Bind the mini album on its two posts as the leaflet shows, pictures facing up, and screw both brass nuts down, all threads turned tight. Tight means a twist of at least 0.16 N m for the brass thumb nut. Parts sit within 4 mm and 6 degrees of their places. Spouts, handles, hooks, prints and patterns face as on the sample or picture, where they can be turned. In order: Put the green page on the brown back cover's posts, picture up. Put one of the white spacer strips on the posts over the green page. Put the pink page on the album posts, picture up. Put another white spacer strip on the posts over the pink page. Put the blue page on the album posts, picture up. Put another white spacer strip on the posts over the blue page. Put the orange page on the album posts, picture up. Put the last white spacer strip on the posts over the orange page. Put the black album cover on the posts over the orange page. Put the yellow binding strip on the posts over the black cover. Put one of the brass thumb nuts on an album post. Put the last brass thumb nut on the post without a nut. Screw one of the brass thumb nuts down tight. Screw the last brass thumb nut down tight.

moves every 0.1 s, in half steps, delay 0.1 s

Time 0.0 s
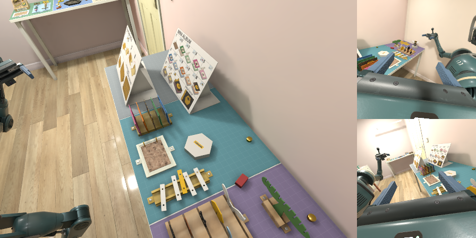C549 R454604254487507599599505513110e412654185 L352595379577507436436501423110e278656394

hold
R500496500 L500496500
R500484500e500484500 L500484500e500484500
R500468500e500466500 L500466500e500466500
R500454500e500454500 L500454500e501454501
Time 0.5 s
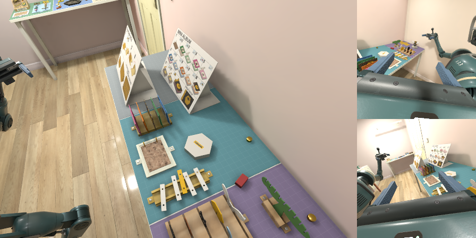C549 R454601254487507599599505513110e412653185 L352592379577507436436501423110e278654394

R500446500e504450501 L500446500e502448504
R500450500e503454500 L500452500e500452503
R500456500e500458500 L500456500e499456501
R500460500e500460500 L500460500e500460500
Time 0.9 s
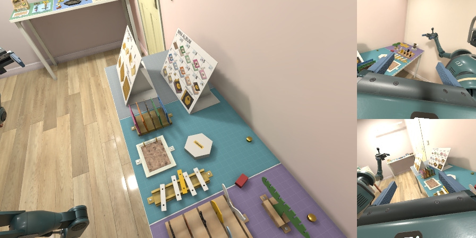C549 R454591254487507599599505513110e412643186 L352582379577507436436501423110e278644395

R500460500e500460500 L500460500e500460500
R500464500e499462499 L500464500e500464497
R500466500e497464500 L500466500e500466497
R500474500e494470500 L500476500e500474494
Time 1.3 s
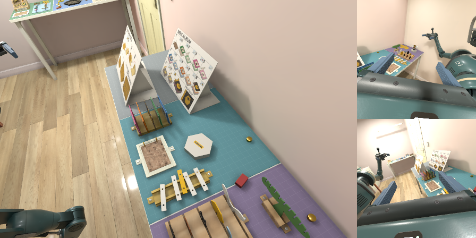C549 R454582254487507599599505513110e412634186 L352573379577507436436501423110e278635395

L500490500
L500498500
hold
hold
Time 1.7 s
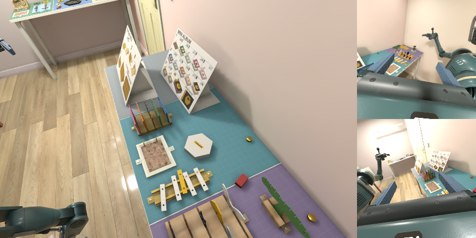C549 R454580254487507599599505513110e412630185 L352571379577507436436501423110e278632394

hold
B501500500
B508503500
B521507500
B535511501
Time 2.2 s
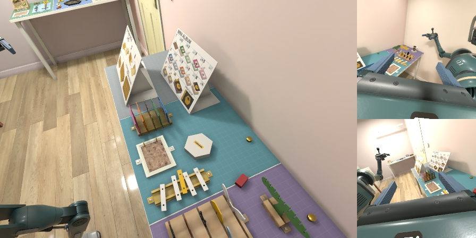C549 R455580255487507599599505512110e413630186 L353570380577507436436502423110e279632395

B547515501
B554517501
B558518501
B557518501
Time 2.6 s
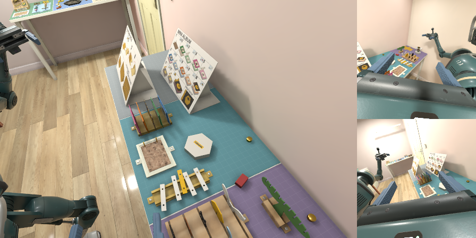C549 R472580270487507599599505513110e427630199 L370571395577507437436501423110e293632407

B553517501
B545515501
B534511501
B520506501
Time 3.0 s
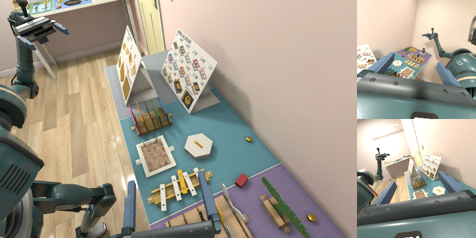C549 R490580286486507599599505513110e446630215 L387571410577507437436501423110e311632423

hold
hold
hold
hold
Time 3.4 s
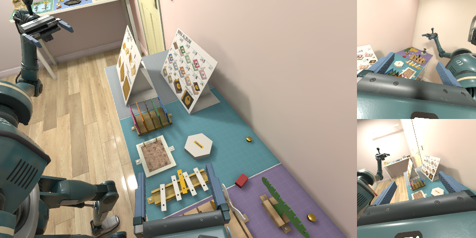C549 R491580288486507599599505513110e450630219 L388571412577507437436502423110e315632426

hold
hold
hold
hold
L503502503
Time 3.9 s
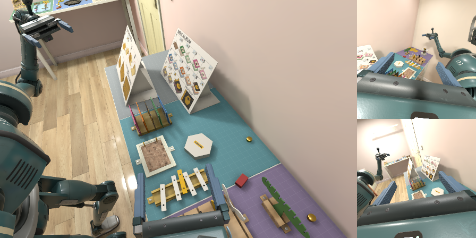C549 R492580288486507599599505513110e450630219 L389571412577507437437501423110e315632426

L506504503
L510506504499502501500e509504503
L516510507e516506504
L520512508497502503500e514506502
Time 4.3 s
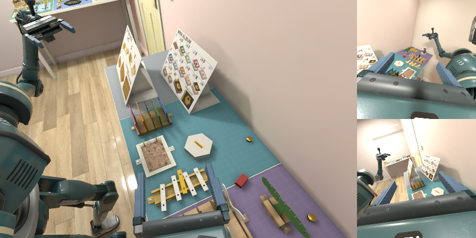C549 R492580288486507599599505513110e450630219 L390572413577507436436501423110e316632427

L524516509497502503500e514508502
L527520509497502503500e519508504
L533522509497504503500e523510505
L537524507499504504500e526508505
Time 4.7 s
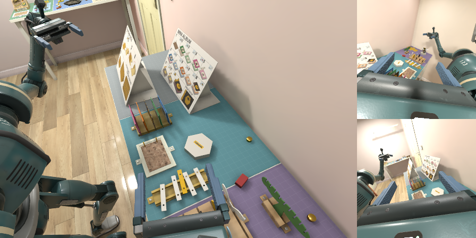C549 R492580288486507599599505513110e450630219 L396576414575507434434498425110e319634427

L541526506499504504500e530506506
L547530503500506506500e533506506
L552534500502508507500e537506507
L556536495502508507500e540504507
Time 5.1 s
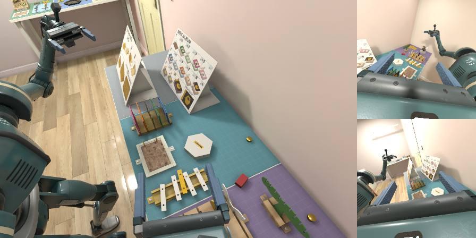C549 R492580288486507599599505513110e450630219 L405582415572510431431495428110e325635428

L559538492503508508500e543504507
L562540487505508510500e543500507
L564542481506510511500e546498507
L564544475509512511500e548496507
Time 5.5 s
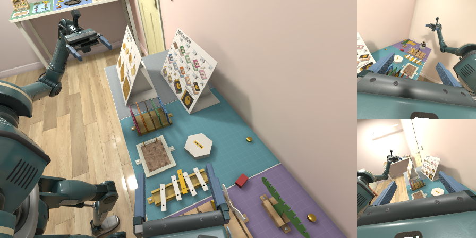C549 R492580288486507599599505513110e450630219 L418590413566517427427492432110e335636430

L564546472510512512500e548492507
L564550467513512512500e548488507
L564552464516512512500e548484507
L561552461519512512500e551482507
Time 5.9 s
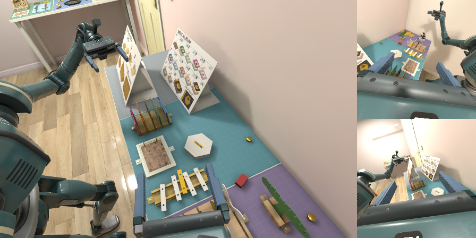C549 R492580288486507599599505513110e450630219 L432600406556529422421491439110e345634432

L558554461522512515500e553478505
L554556463525512515500e550472505
L548556463526514513500e547468505
L543558469527514515500e545466504
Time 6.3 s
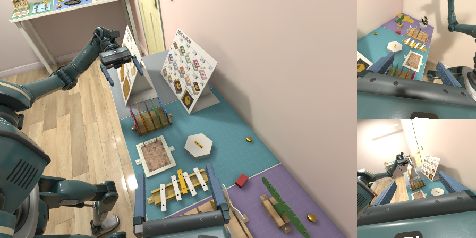C549 R492580288486507599599505513110e450630219 L444612397545547424416492446110e356629433

L537558475530512515500e544464503
L533556482532510513500e540462501
L528556488533510512500e537458502
L525554496534510513500e533458500
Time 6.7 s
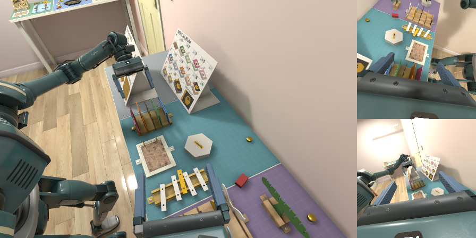C549 R492580288486507599599505513110e450630219 L452624392532567433412495453110e366622433

L520552505536508512500e534456499
L517548514536506512500e530458498
L513542521536506512500e528458496
L509536528534506510500e525458496
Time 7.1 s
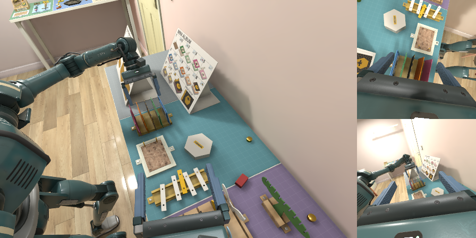C549 R492580288486507599599505513110e450630219 L456635394521585451410498457110e373613433

L505532532531504510500e515458498
L504528537531502510500e514462497
L503522541530502509500e511462497
L501516542529502508500e511466497
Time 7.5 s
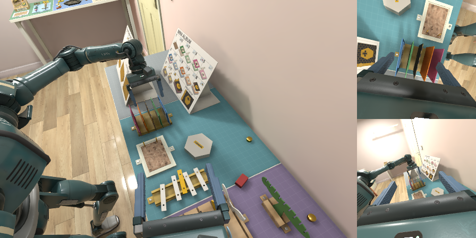C549 R492580288486507599599505513110e450630219 L457642401513595473408501460110e377604432

L500510541527502506500e507468496
L499508540524500506500e510472495
L498504537520500505500e510474495
L498504531517500505500e507476496
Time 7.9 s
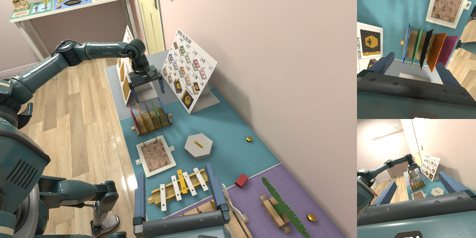C549 R492580288486507599599505513110e450630219 L457644410508599491408504461110e379597432

L497502527514500505500e503484497
L498500523511500502500e501490499
L499500516507500501500e501490499
L500500508504500501500
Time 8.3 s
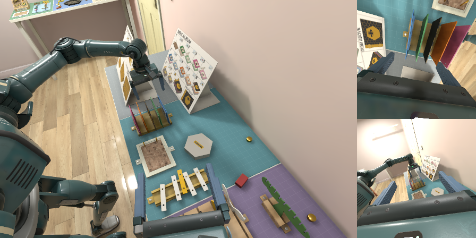C549 R492580288486507599599505513110e450630219 L457644416505600501408505462110e380593431

hold
hold
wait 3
L499500499
hold
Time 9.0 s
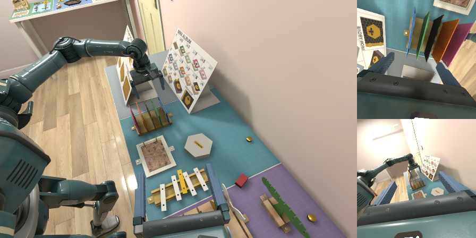C549 R492580288486507599599505513110e450630219 L457644416505600502408505462110e380592431

hold
hold
R492510514501494493472 L497506500500500500460
R483520530500488486500 L496512502500500500460
R475528542499484480500 L496516502500500500460
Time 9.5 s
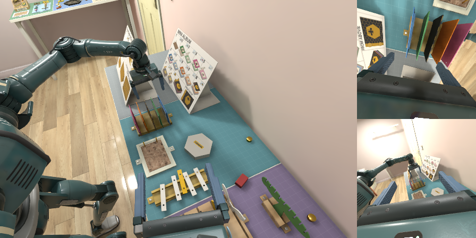C549 R491581289485507599599503515105e450631219 L457644416505600502408505462109e380593431

R472532548502480477500 L496516502500500500460
R468538552502478474500 L494514500500500500460
R468540555501476473500 L497516500500500500460
R468540555501476473500 L497524500500500500460
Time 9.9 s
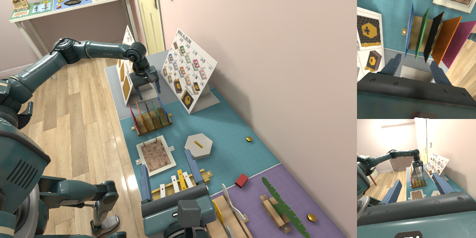C549 R485588299473510596595487528082e451635226 L456648417505600502408505462072e379594432

R468540555501476473500 L500534500500500500463
R467540556501476473500 L501542501
R466540553501476473500 L503546500
R469542553501478473500 L501556501
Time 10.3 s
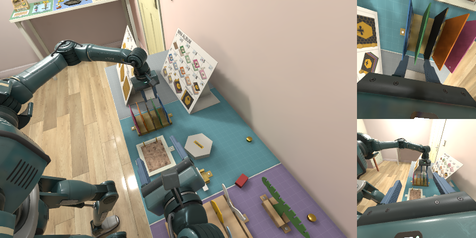C549 R478596311459516590584468544082e453638235 L456653417505600502408506462035e379596432

R471542558501476473500 L503550503500498500474
R468540555501476473500 L501522501
R468540552501478473500
R469542553501478473500
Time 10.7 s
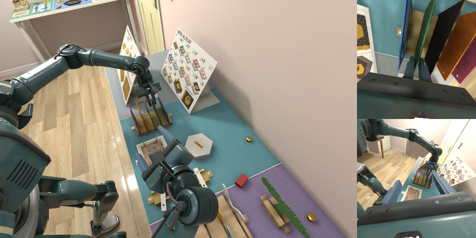C549 R472605322448525581567453558082e455640244 L456662417504600502408505462008e380600431

R471542555501476473500
R469542553501476473500
R471542552502478472500
R472542550502478472500
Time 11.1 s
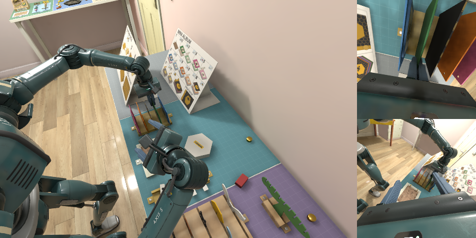C549 R465614334440536572545441567082e456640253 L456662417505600502408506462002e380600431

R472540550501478473500
R476536546499480477500
R480530539499484480500
R484524532501486484500
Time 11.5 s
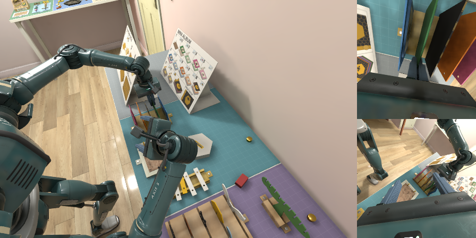C549 R459623345437547562522434572082e457639262 L456662417505600503408506462002e380600431

R487520523501490487500
R493512513500494492500
R497502506500498497500
R500498500
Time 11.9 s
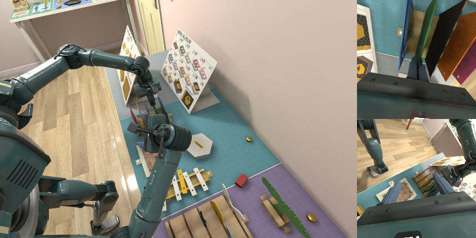C549 R457627350437553557510433573082e457638266 L456662417505600503408506462002e380600431

hold
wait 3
R499500499
hold
hold
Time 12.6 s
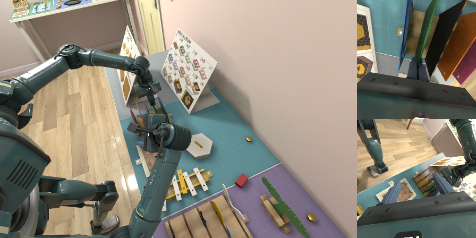C549 R457627350437553557510433573082e457638266 L456662417505600503408506462002e380600431

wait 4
R500494500 L497472497
R497490500e499500507 L494442497
R497492500 L494412497
L494400497
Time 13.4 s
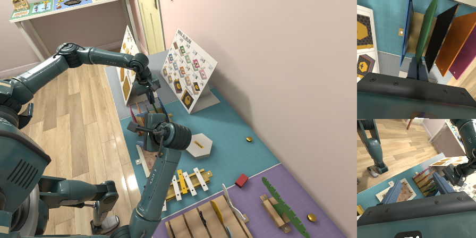C549 R456626350437553557510433573082e457638267 L456657417505600502408505461002e379598432

L496390496499500501500
L494394492497496503500
L494420478490488507500
L495450465482478513500
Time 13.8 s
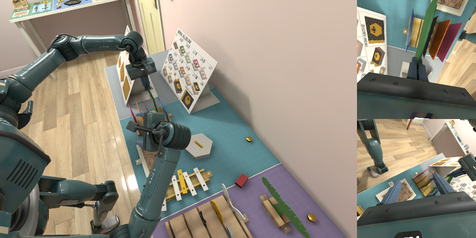C549 R456626350437553557510433573082e457638267 L454635416504600501408504460002e379589431

L494476459478472518500
L496490458478472518500
L496494458479472516500e518498489
L496494458479472516500e514496491
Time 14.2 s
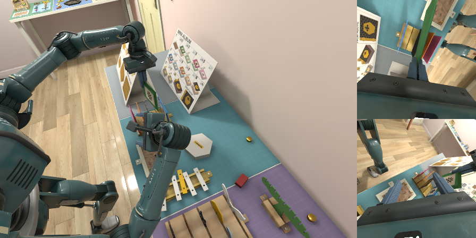C549 R456626350437553557510433573082e457638267 L453627407494599487418488445002e384587428

L496492458479472516500
L496494458478474515500
L497494459476472516500
L499492458478472518500
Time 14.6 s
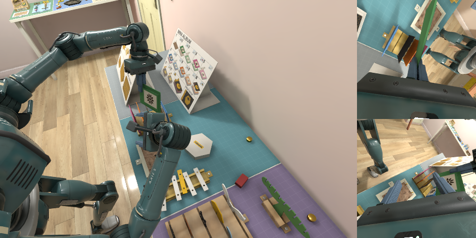C549 R456626350437553557510433573082e457638267 L452626398487594470433469432002e386588427

L499492458479472516500
L499492458479472516500
L499492458478472515500
L500492456478472515500
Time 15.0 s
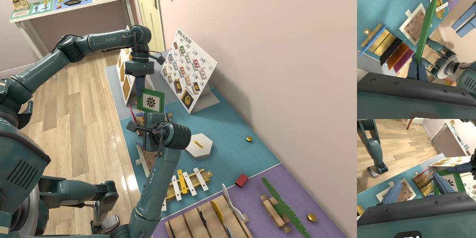C549 R456626350437553557510433573082e457638267 L452624389484587452453451427002e387590426

L498492455478472518500
L498494452478474518500
L500502445478474515500
L498508438479474513500
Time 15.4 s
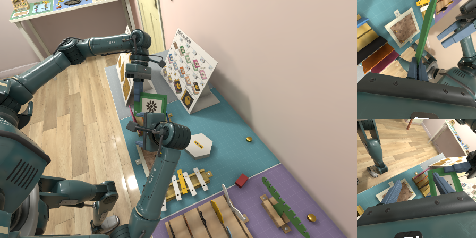C549 R456626350437553557510433573082e457638267 L452623379486576436475435428002e386593427

L493522431485480510500
L493532428490488507500
L494534442
L494528459
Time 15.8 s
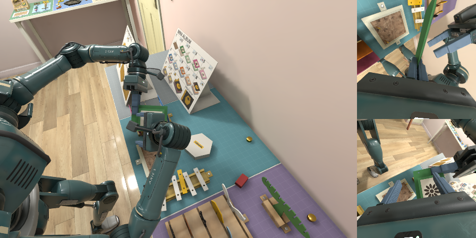C549 R456626350437553557510433573082e457638267 L451627365490567426491426434002e385598429

L498514479
hold
hold
L500500500
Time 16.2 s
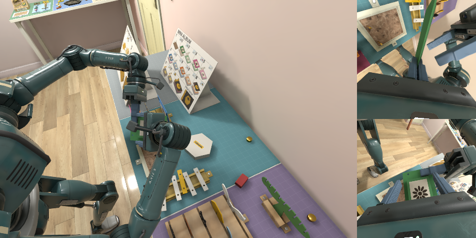C549 R456626350437553557510433573082e457638267 L450631359490567426491425434002e386600428

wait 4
R503512508501500501500
R508524518504500501500
R508528521
R505520518
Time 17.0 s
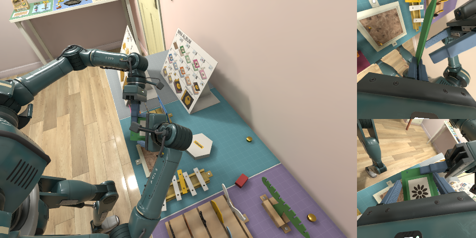C549 R457629353437552558510431572082e456639268 L450631359490567426491425434002e386600428

R502510510
R500504503
hold
R500500500500500500497
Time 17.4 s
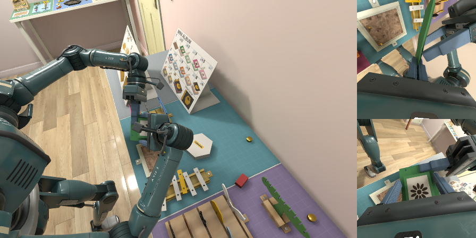C549 R458631354437551558510431572082e455640269 L450631359490567426491426434002e386600428

hold
hold
R500500500500500500497
hold
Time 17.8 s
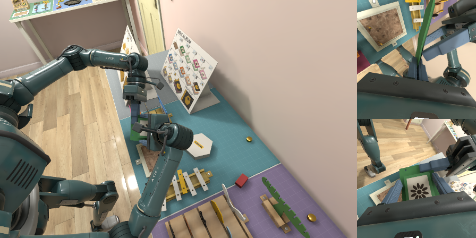C549 R458631354437551558510431572076e455640269 L450631359490567426491426434002e386600428

R500500500500500500497
hold
R500500500500500500497
hold
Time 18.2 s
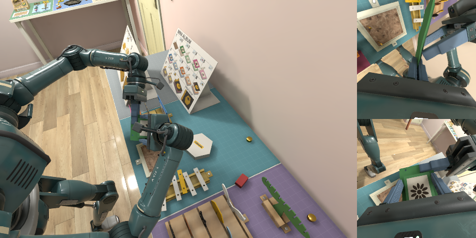C549 R458631354437551558510431572070e455640269 L450631359490567426491426434002e386600428

R500502500500500500497
hold
hold
hold
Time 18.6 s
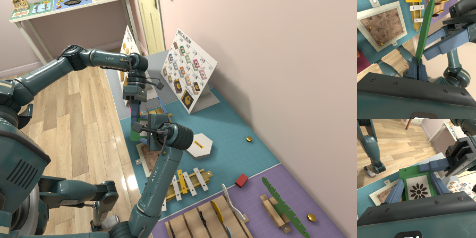C549 R458631354437551558510431572069e455640269 L450631359490567426492426434002e386600428

hold
L500498500500500500524
hold
hold
R500500500500500500497
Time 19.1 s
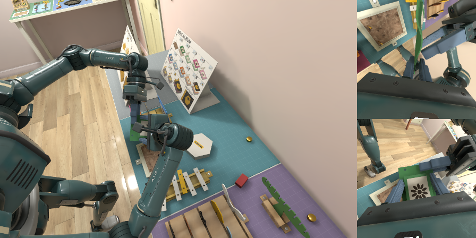C549 R458631354437551558510431572067e455640269 L450631359490567427492426433019e386600428

hold
hold
L500498503
hold
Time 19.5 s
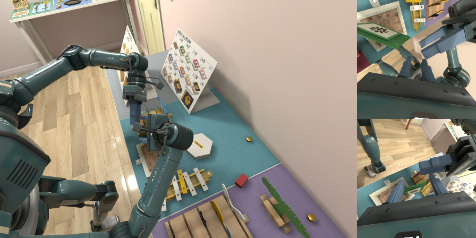C549 R458631354437551558510431572065e455640269 L450631359490567426491426434026e386600428

hold
hold
hold
hold
